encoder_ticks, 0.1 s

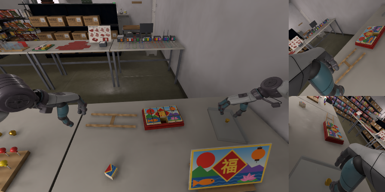R joints 120 95 -119 83 131 -54 -78, 512 -708 108, 0 0 -100, 68 73 0, 52, tips 21 22 153, 30 94 155, 6 94 155. L joints 79 54 -54 123 63 -72 24, 643 146 254, 1 0 -100, -80 59 0, 52, tips 21 -21 153, 30 -94 155, 5 -94 155. Torso joints 484. Base. Camera 193 -28 679, 73 -25 -63, -33 -94 0
3413,3125,692,2998,3543,1434,1159,52,21,22,153,30,94,155,6,94,155,2944,2668,1434,3444,2760,1227,2321,52,21,-21,153,30,-94,155,5,-94,155,484,0,0,2048

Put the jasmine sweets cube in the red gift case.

3445,3128,630,2988,3561,1448,1133,52,21,22,153,30,94,155,6,94,155,2893,2674,1414,3509,2708,1250,2354,53,22,-22,153,30,-94,155,5,-94,155,483,0,0,2048
